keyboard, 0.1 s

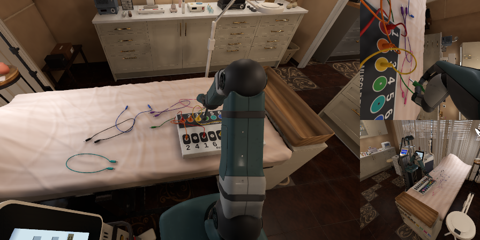R 166 658 704, 50 76 43, -65 0 76, 0, tips 20 35 106, 19 55 108, 7 45 63. Base. Head -12 49. Camera 798, 0 75 66, 100 0 0

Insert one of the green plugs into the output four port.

> d3 f9 s12 i1 l1 thumb -1 -3 3 index -1 2 2
